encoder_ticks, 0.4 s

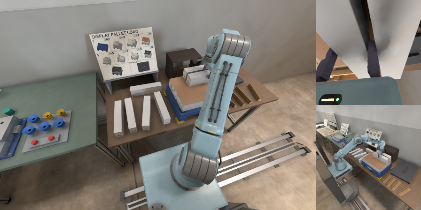R joints 37 47 5 71 -24 73 38, 582 -353 240, 1 0 -100, 100 0 1, 60. Torso joints 531. Base. Camera 11 163 770, 57 -17 -80, -29 -96 0
2465,2588,2101,2851,1779,2876,2477,60,531,0,0,2048

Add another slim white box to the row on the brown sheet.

2454,2543,2097,2820,1755,2969,2432,60,531,0,0,2048
